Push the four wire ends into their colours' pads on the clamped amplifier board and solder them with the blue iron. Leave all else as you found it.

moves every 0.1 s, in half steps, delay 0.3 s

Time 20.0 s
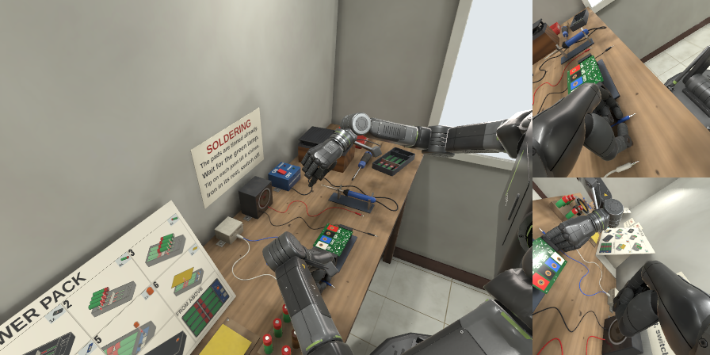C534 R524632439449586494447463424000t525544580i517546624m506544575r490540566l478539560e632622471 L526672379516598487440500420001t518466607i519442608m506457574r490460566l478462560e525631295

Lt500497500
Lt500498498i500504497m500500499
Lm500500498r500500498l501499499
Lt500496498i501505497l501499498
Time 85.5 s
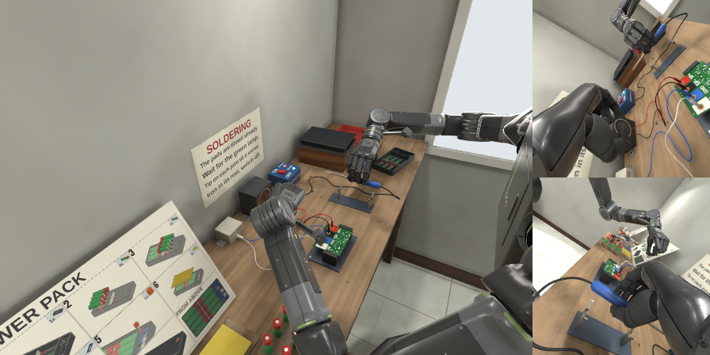C534 R569645455481590461450457425013t516532624i521561625m504560625r488560621l472557609e662614477 L505633409487586549451537421006t517468606i518438608m506457574r490460566l478462559e521628300

R539468432494474481500
R543466421492470477500t499519494l501500500
R538468419490470478500
R532474420491470480500
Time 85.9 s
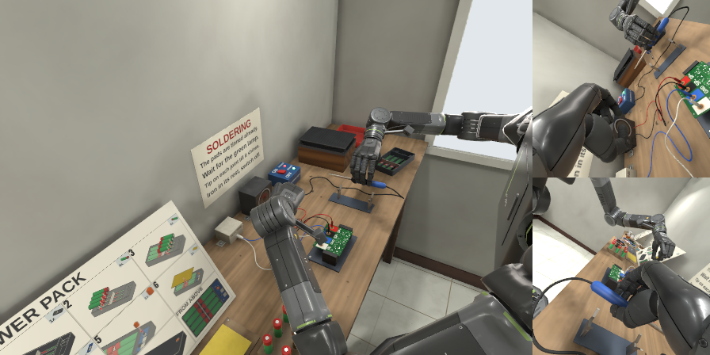C534 R573642450488590458453458422013t516532624i521561625m504560625r488560621l472557609e662613477 L505633409487586549451537421006t517468606i518438608m506457574r490460566l478462559e521628300

R518484419491470480500e451512498
R502494418491470480500e433518493
R486502421491472480500
R477510429493476484500
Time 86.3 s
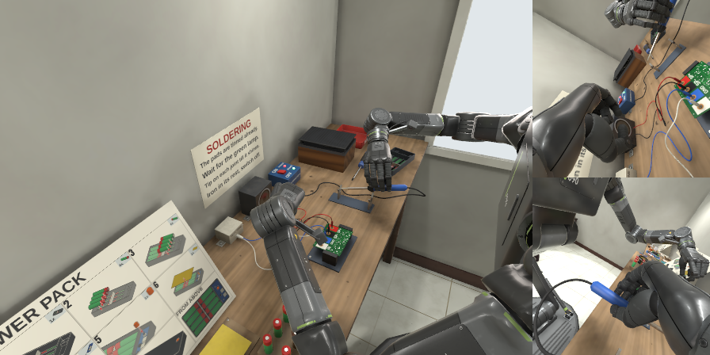C534 R580637434511588453464459416014t516532624i521561625m504560625r488560621l473557609e657614477 L505633409487586549451537421006t517468606i518438608m506457574r490460566l478462559e521628300

R473516444494482487500
R472520462497488493500
R472524477498494496500t498519493r500499500l499499500
R473526488
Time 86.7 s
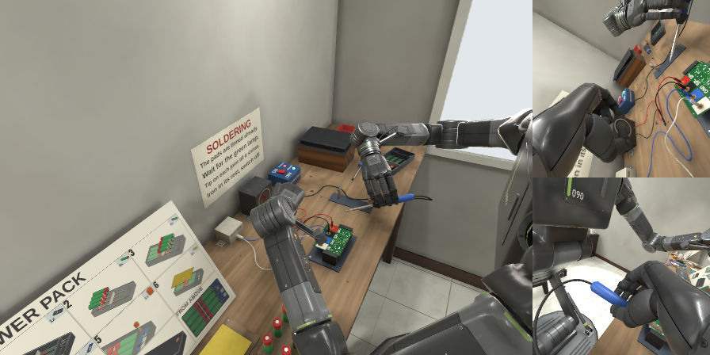C534 R578638419531582452475458413014t516532624i521561625m504560625r488560621l473557609e643619475 L505633409487586549451537421006t517468606i518438608m506457574r490460566l478462559e521628300

R478520495
hold
hold
hold
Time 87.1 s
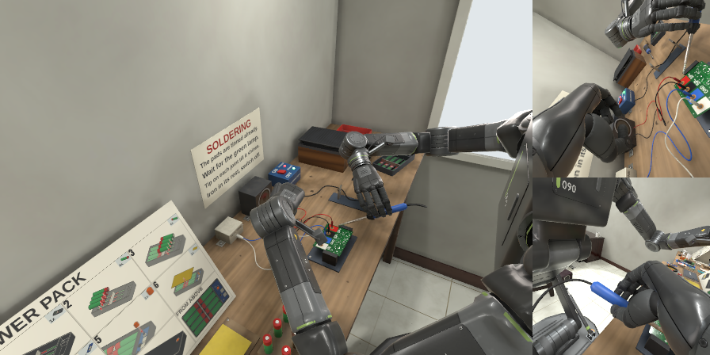C534 R572643415535580452477458412014t515532624i521561625m504560625r488560622l472557610e634623471 L505633409487586549451537421006t517468606i518438608m506457574r490460566l478462559e521628300

R498504505
R493508510
R492510510
R494508507
R497506503
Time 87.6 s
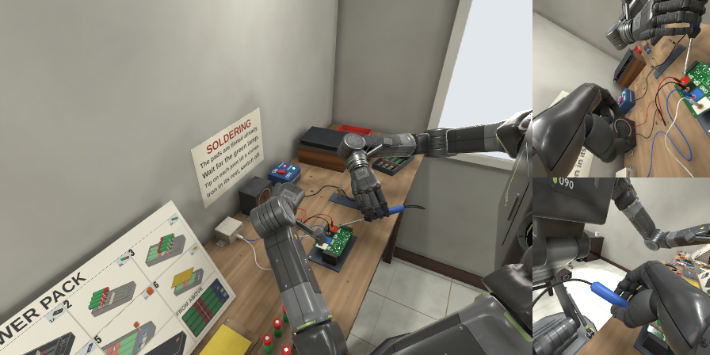C534 R571644415534581452477458412014t515532624i521561625m504560625r488560622l472557610e632623470 L505633409487586549451537421006t517468606i518438608m506457574r490460566l478462559e521628300

hold
hold
hold
hold
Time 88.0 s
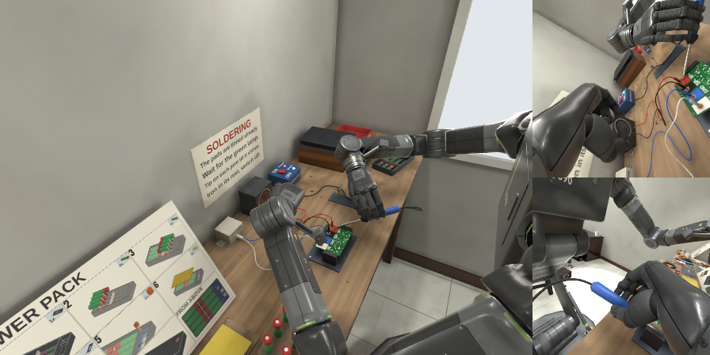C534 R570646417535581452477458412014t515532624i521560625m504560625r488560622l472557610e631624470 L505633409487586549451537421006t517468606i518438608m506457574r490460566l478462559e521628300

hold
hold
hold
hold
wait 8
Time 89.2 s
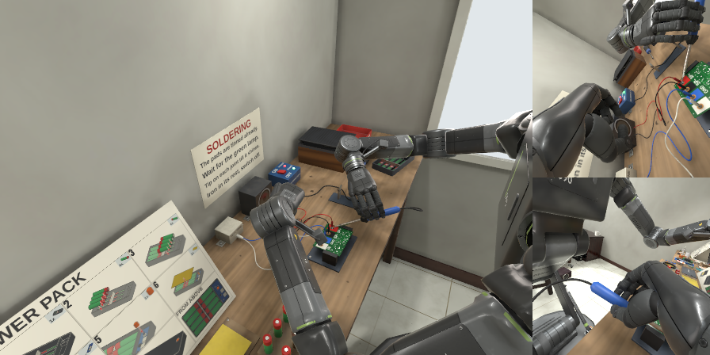C534 R570646417534581452477458412014t515532624i521560625m504560625r488560622l472557610e631624470 L505633409487586549451537421006t517468606i518438608m506457574r490460566l478462559e521628300

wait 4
R504492494
R503488488
R499488478
R491492476i499488496r500498499l501500499
R487498477
R485504482
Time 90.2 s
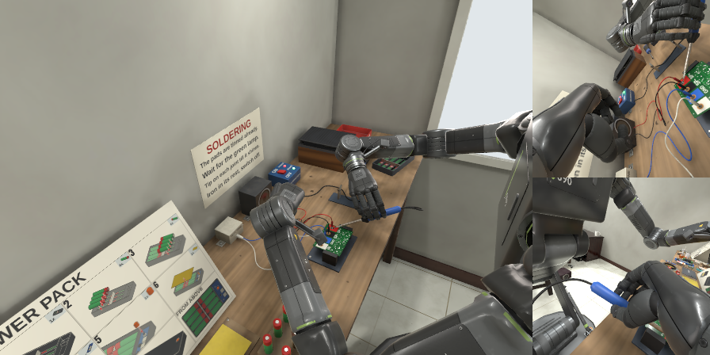C534 R570645416534581452477458412014t515532624i521560625m504560625r488560622l472557610e631624470 L505633409487586549451537421006t517468606i518438608m506457574r490460566l478462559e521628300

R487506491
R490506493
R497504497
hold
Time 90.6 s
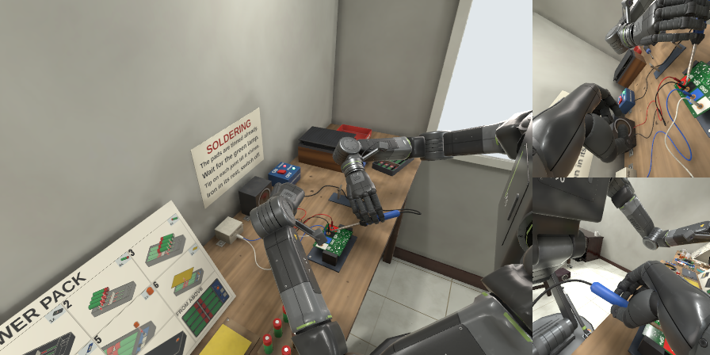C534 R567646412535581452477458412014t515532624i521560625m504560625r488560622l473557609e628625468 L505633409487586549451537421006t517468606i518438608m506457574r490460566l478462559e521628300

hold
hold
hold
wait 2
Rt499519494r500499500l499500500
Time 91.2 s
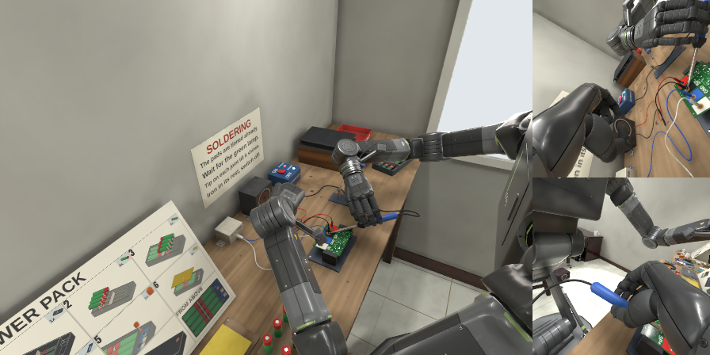C534 R566647411534581452477458412014t515532624i521560625m504560625r488560622l473557609e627625468 L505633409487586549451537421006t517468606i518438608m506457574r490460566l478462559e521628300

hold
hold
hold
hold
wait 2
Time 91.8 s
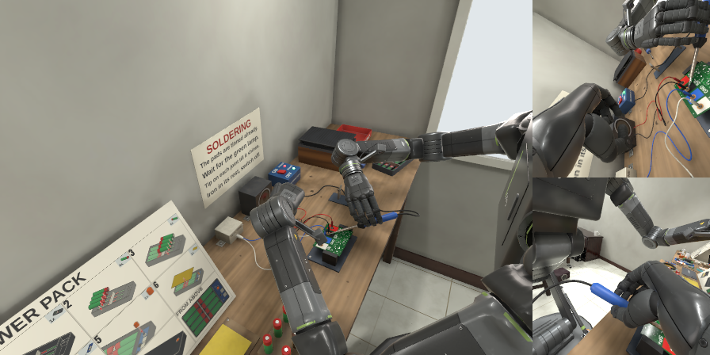C534 R566647411534581452477458412014t514531624i521560625m504560625r488561622l472558609e627625468 L505633409487586549451537421006t517468606i518438608m506457574r490460566l478462559e521628300

hold
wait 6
R504492494
R504488489
R500488485e493494503
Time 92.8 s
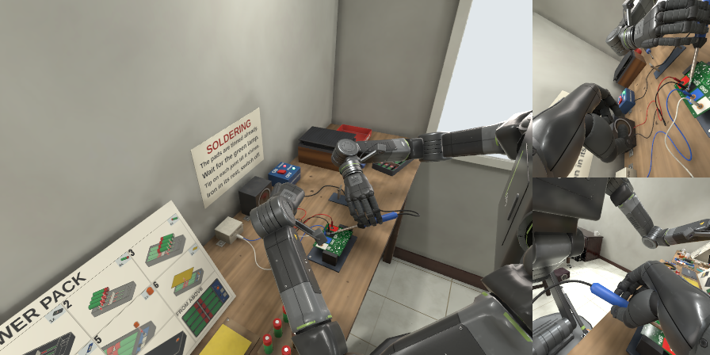C534 R566647411534581452477458412014t514531624i521560625m504560625r488561622l472558609e627625468 L505633409487586549451537421006t517468606i518438608m506457574r490460566l478462559e521628300

R494492481
R487498482
R484502485
R489506490
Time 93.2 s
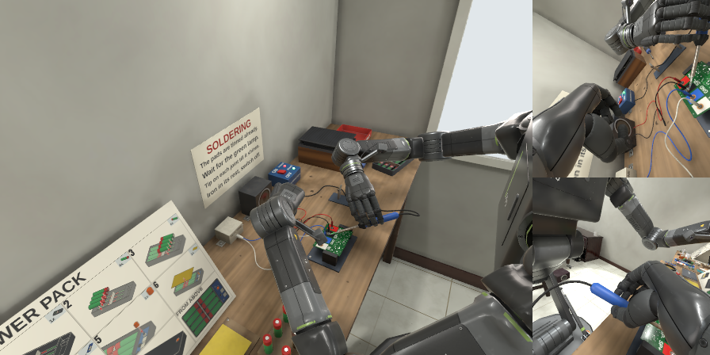C534 R566645409535581452477458412014t514531624i521560625m504560625r488561622l472558609e627625468 L505633409487586549451537421006t517468606i518438608m506457574r490460566l478462559e521628300

R494508496
hold
hold
hold
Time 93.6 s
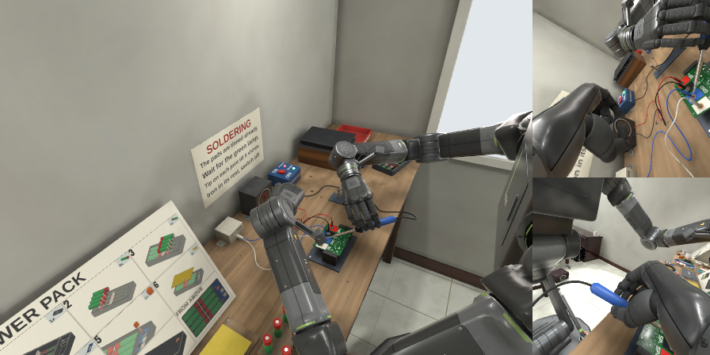C534 R563646407535581452477458412014t514531624i521560625m504560625r488561622l472558609e624625467 L505633409487586549451537421006t517468606i518438608m506457574r490460566l478462559e521628300

hold
hold
hold
hold
Rt501519493i500488495r500498499
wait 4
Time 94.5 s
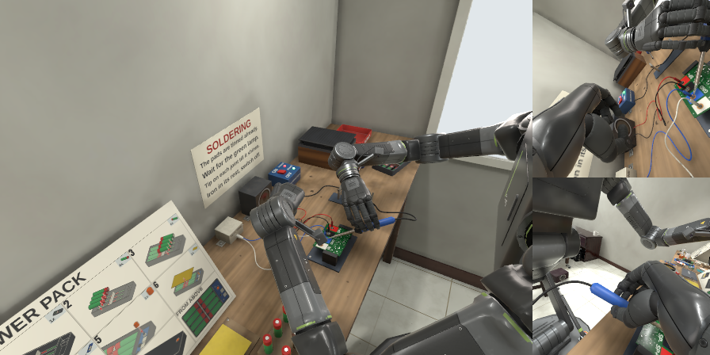C534 R563647407534581452477458412014t514531624i521560625m504560625r487560622l472558609e623625466 L505633409487586549451537421006t517468606i518438608m506457574r490460566l478462559e521628300

hold
hold
hold
hold
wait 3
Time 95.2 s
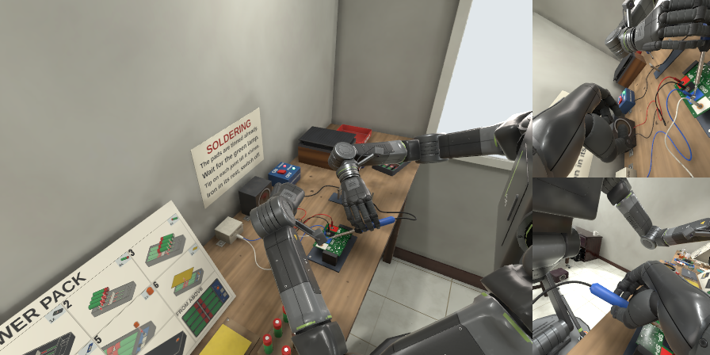C534 R563647407534581452477458412014t515531624i522559625m504560625r487560622l472558609e623625466 L505633409487586549451537421006t517468606i518438608m506457574r490460566l478462559e521628300

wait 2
R504492494
R503488488
R498488481
R491492480
R486498480
R484504485
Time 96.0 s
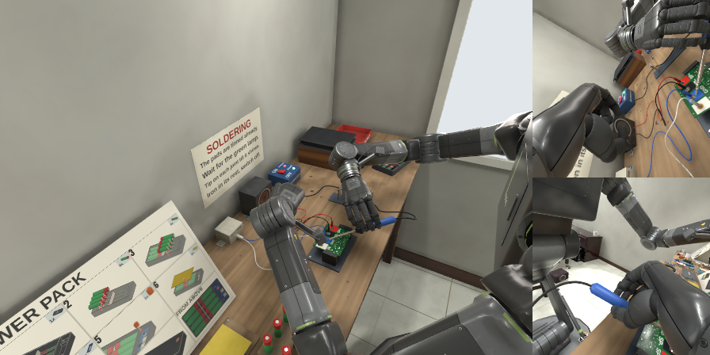C534 R563645405534581452477458412014t515531624i522559625m504560625r487560622l472558609e623625466 L505633409487586549451537421006t517468606i518438608m506457574r490460566l478462559e521628300

R489508490
R493508494
R497504499
hold
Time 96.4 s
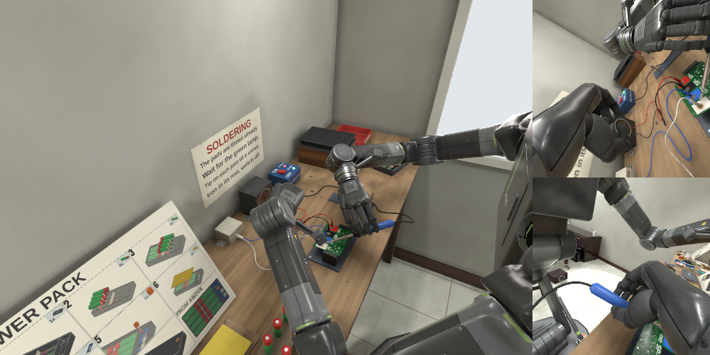C534 R560645402535581452477458412014t515531624i522559625m504560625r487560622l472558609e620626464 L505633409487586549451537421006t517468606i518438608m506457574r490460566l478462559e521628300

hold
Rt502520494m500495498
hold
hold
hold
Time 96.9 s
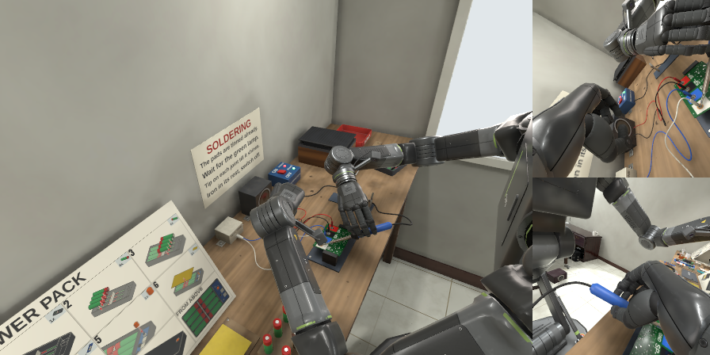C534 R559647402534581452477458412014t515531624i522559625m504560625r487560622l472558609e619626464 L505633409487586549451537421006t517468606i518438608m506457574r490460566l478462559e521628300

hold
hold
hold
hold
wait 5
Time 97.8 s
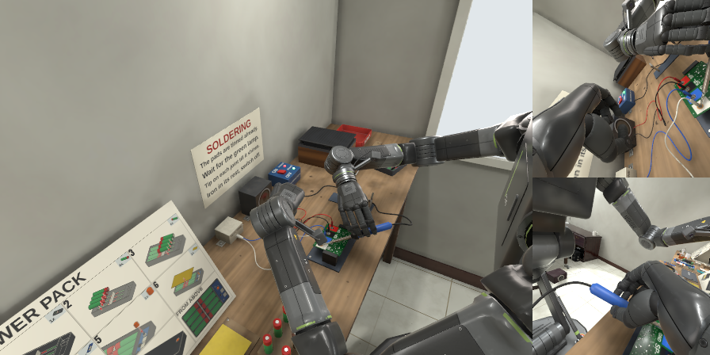C534 R559647402534581452477458412014t515531625i522559625m504560625r487560622l472558609e619626464 L505633409487586549451537421006t517468606i518438608m506457574r490460566l478462559e521628300

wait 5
R521478503
R542458510
R556448523501504502500
R563452537502506504500e569474541
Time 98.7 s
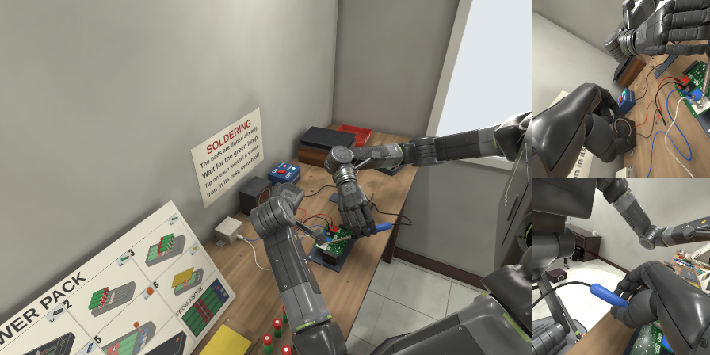C534 R559647402534581452477458412014t515531625i522559625m504560625r487560622l472558609e619626464 L505633409487586549451537421006t517468606i518438608m506457574r490460566l478462559e521628300

R564464559504512509500
R560478578506518513500
R556492593507522516500
R550504600508524518500
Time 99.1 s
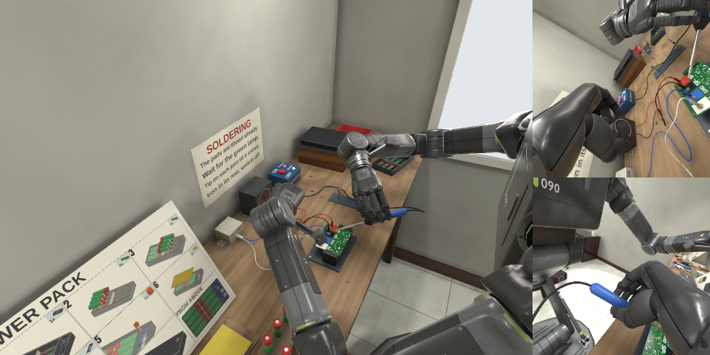C534 R570638407531582452475458413014t515531625i522559625m504560625r487560622l472558609e629623470 L505633409487586549451537421006t517468606i518438608m506457574r490460566l478462559e521628300

R534512599509526520500
R518518597509528520500e586466509
R494524593509528520500
R473530589510530522500
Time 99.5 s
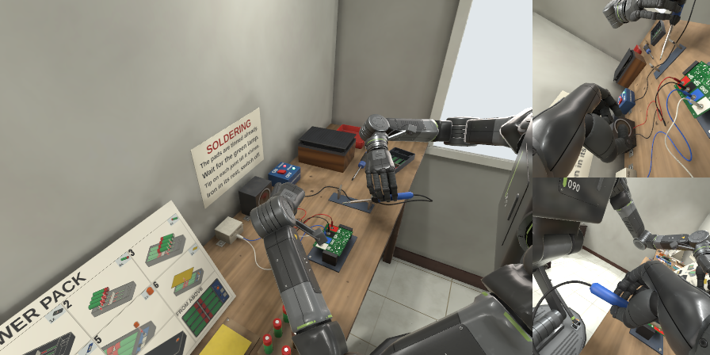C534 R579636423516587453468459415014t515531625i522559625m504560625r487560622l472558609e651617476 L505633409487586549451537421006t517468606i518438608m506457574r490460566l478462559e521628300

R459536580509528520500
R456538573508524518500
R458542557506518513500
R464542541504512509500
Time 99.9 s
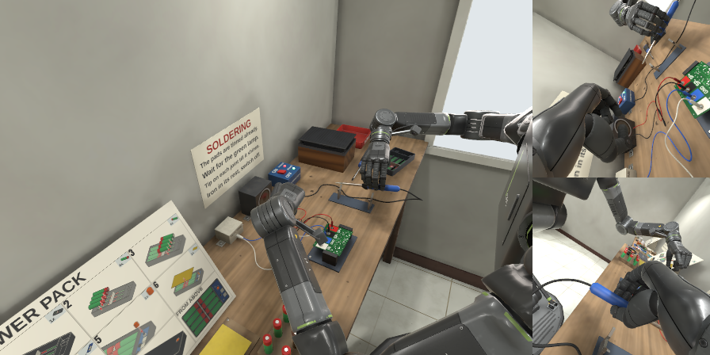C534 R577642445491590458456459421014t515531625i522559625m504560625r487560622l472558609e664613477 L505633409487586549451537421006t517468606i518438608m506457574r490460566l478462559e521628300

R479528521
R492510506
hold
hold
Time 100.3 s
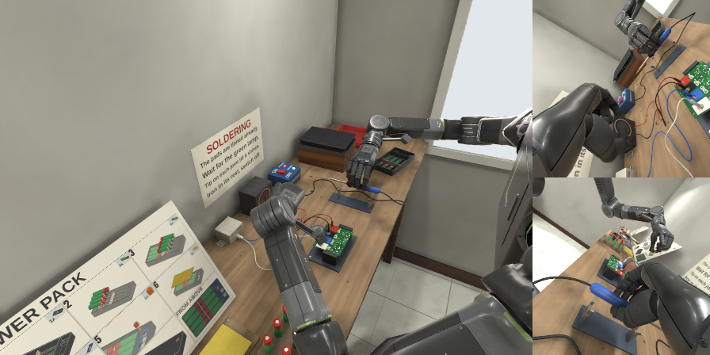C534 R568651456479590462450457425014t515531625i522559625m504560625r487560622l472558609e662617476 L505633409487586549451537421006t517468606i518438608m506457574r490460566l478462559e521628300

hold
R501510497503500501500t503531487i498482492m500492496r501497500l501499500
R500520496t505540480i498477489m501489495r501496499
R500526496501498502500t505541479r501495499
R501522497i499476488m501488494l500499500
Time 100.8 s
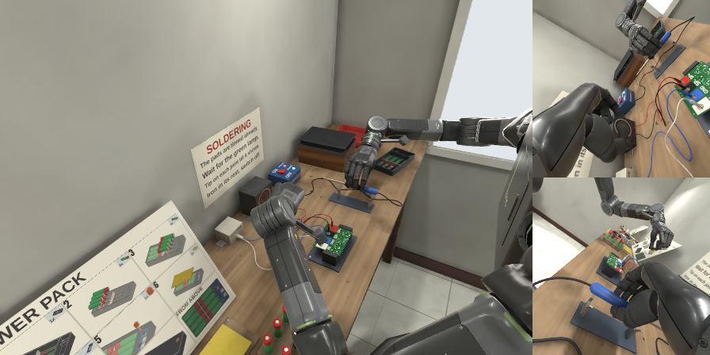C534 R568652456479590462450457425014t515531625i522559625m504560625r487560622l472558609e661617475 L505633409487586549451537421006t517468606i518438608m506457574r490460566l478462559e521628300

R501518497501498502500i499475488
R501514497e500500500
R501514497
R500512500
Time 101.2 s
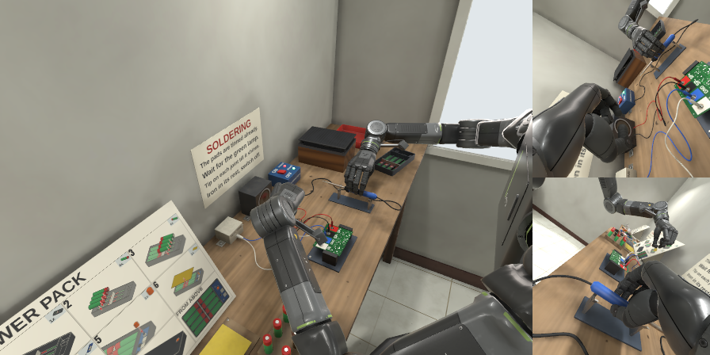C534 R568657456479590463451457424012t516532624i521560625m505560625r488559622l473557609e660619474 L505633409487586549451537421006t517468606i518438608m506457574r490460566l478462559e521628300

hold
R501502497t503532486i499481492m500491496r500496499l500499500
Rt501511497i500493498m500497499r500499500
Rt500499500i500501500m500501500r500501500l500501500
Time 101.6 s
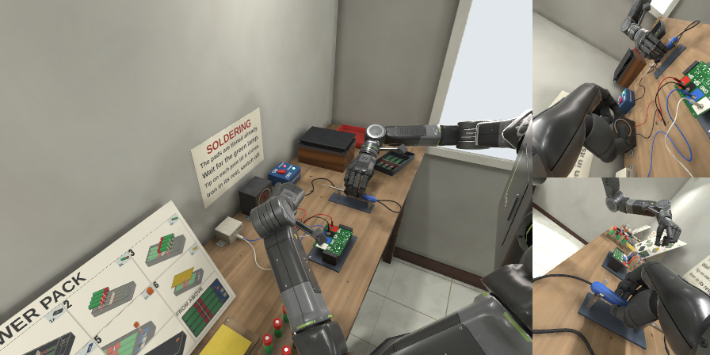C534 R568660456478590463452457423012t516532624i521560625m504560625r488559622l473556609e660620474 L505633409487586549451537421006t517468606i518438608m506457574r490460566l478462559e521628300

Ri501501500l500502500
Rt500499500i500502500m500502500r500502500l500503500
Rt500499500i500502500m500502500r500503500l500503500
Rt500494500i500506500m500506500r500507500l500507500
Rt500490500i500511500m500510500r500510499l500511500
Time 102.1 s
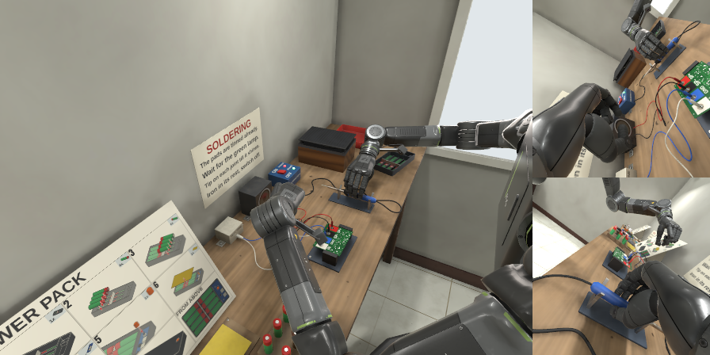C534 R568660456478590463452457423016t515530625i520561625m504561625r488561622l473557609e660620474 L505633409487586549451537421006t517468606i518438608m506457574r490460566l478462559e521628300

Rt500492500i500509500r500509499l501511500
Rt500496500i500504500l500510500
hold
hold
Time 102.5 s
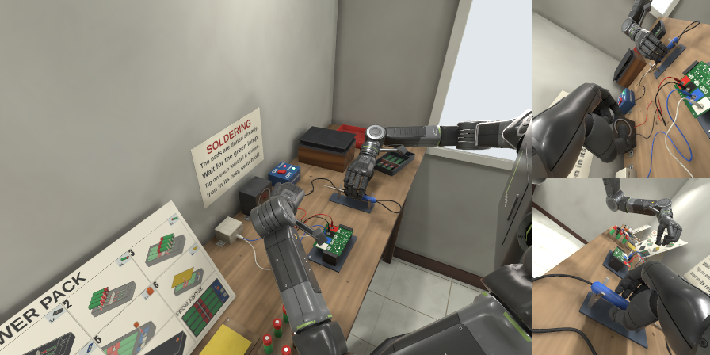C534 R568660456479590463452457423028t515525625i521568625m504567625r488567622l473565609e660620474 L505633409487586549451537421006t517468606i518438608m506457574r490460566l478462559e521628300

R502494499t500501500
R504482505
R505464511
R504450514
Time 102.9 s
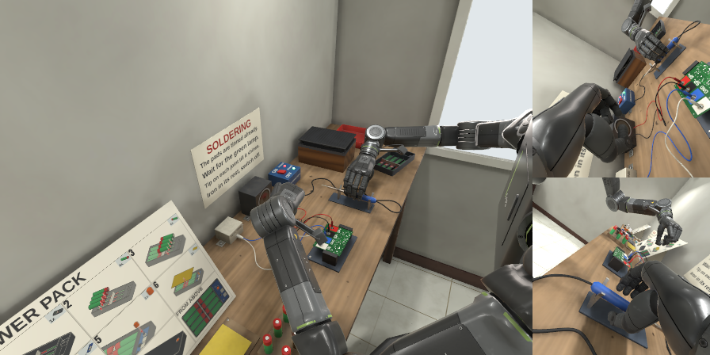C534 R568660456479590463452457423037t515520625i521572625m504572625r488573621l473574609e660620474 L505633409487586549451537421006t517468606i518438608m506457574r490460566l478462559e521628300

R499440512
R493432510
R489430509
R494452505
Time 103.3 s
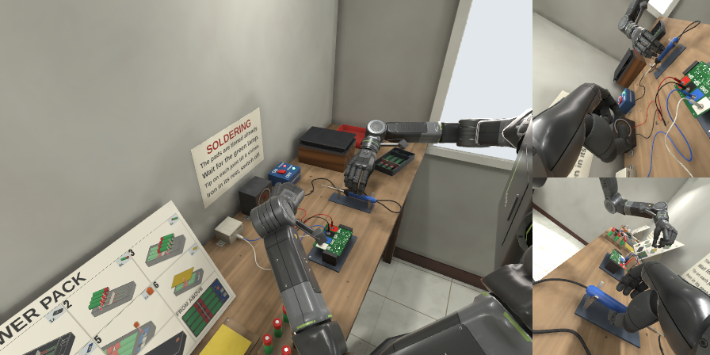C534 R568655458478590463452457423036t515521625i521572625m504572625r488573621l473575609e661618475 L505633409487586549451537421006t517468606i518438608m506457574r490460566l478462559e521628300

hold
hold
R501498497
hold
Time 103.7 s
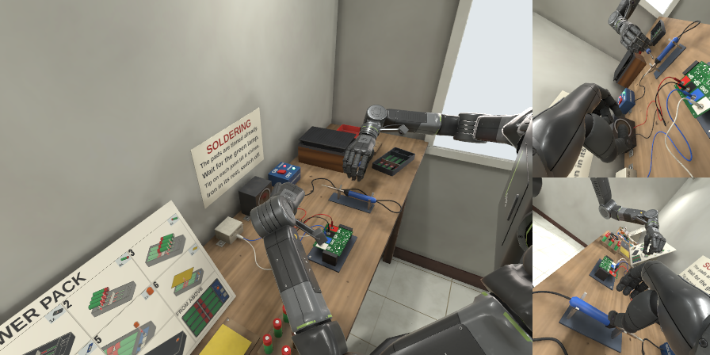C534 R567643460478591463452458423036t515521625i521572625m504572625r488573621l473575609e659614477 L505633409487586549451537421006t517468606i518438608m506457574r490460566l478462559e521628300

hold
Ri500501500
Rt515506500i501511501m500505501r499501500
Rt540525493i502533497m500522503r499513502l499504500
Rt550545477i504552486m500556495r497539498l495517498
Rt536560461i505555474m500569479r496555487l491531490
Rt502561455i504534480m500552475r496553476l490537481
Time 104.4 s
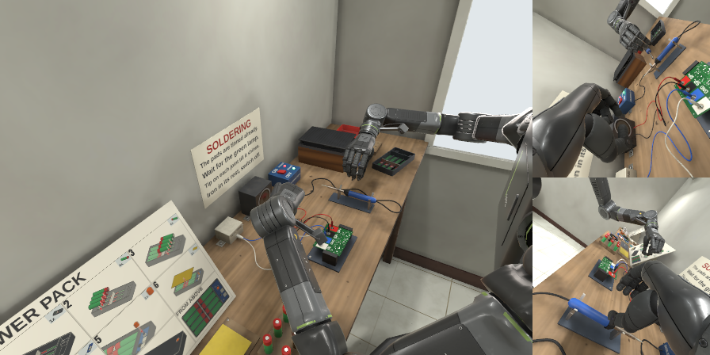C534 R567642460478590463452457423037t519522625i521575626m504573625r488573621l473575609e659614477 L505633409487586549451537421006t517468606i518438608m506457574r490460566l478462559e521628300

Rt488539471i502514489r498532479l493528482
Rt487517488i500505495m500504496r500509493l498511492
Rt497499502i497492507m500491508r500498502l499504497
Rt497487509i491464523m500452521r501476515l500493506
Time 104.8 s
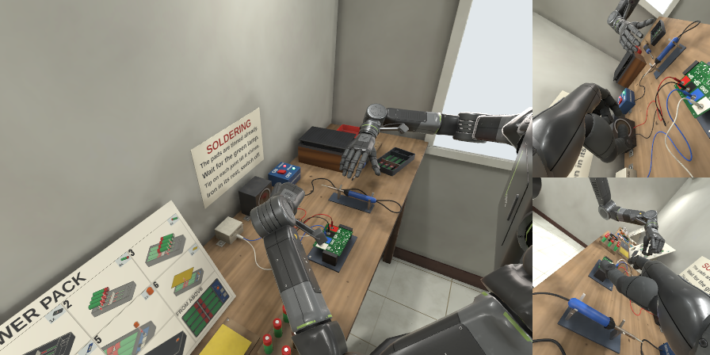C534 R567642460478590463452457423040t572585587i526637604m504644611r483629611l464605600e659614477 L505633409487586549451537421006t517468606i518438608m506457574r490460566l478462559e521628300

Rt489473513i491431526m501410501r504427511l505461514
Rt477461508i495422513m502412467r506407475l513427496
Rt467456496i499449502m502446453r506431450l515433467
Ri500477497r502474455l504462460
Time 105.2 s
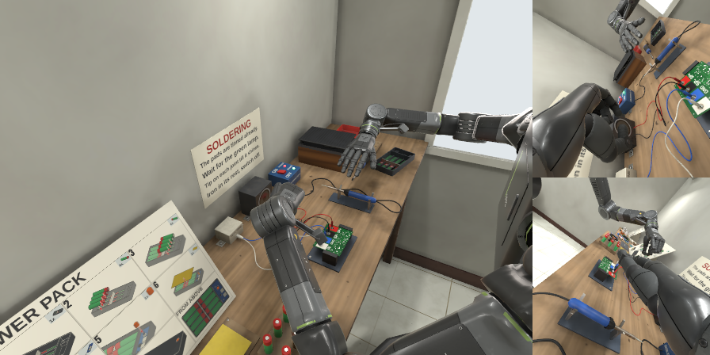C534 R567643460478590463452457423018t559598580i522628612m504633617r483633608l461617592e659614477 L505633409487586549451537421006t517468606i518438608m506457574r490460566l478462559e521628300

Rt485483496i500495499r501497480l505492472
Rt495495498m500499494l503500490
R497496499500504500500t498498498i501495498m500500496r500500498l501501495
R475492512499516503500e496494502
